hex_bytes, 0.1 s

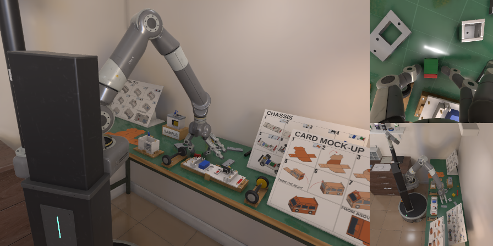R 109 512 1058, 7 99 15, 94 -1 -34, 48, tips 0 -37 176, 30 125 157, 0 34 178, -30 123 158. Base. Camera 539, 2 33 95, 100 -7 0

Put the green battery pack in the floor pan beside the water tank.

801802806800800800AE4800800800800800800800800800800800800800800800
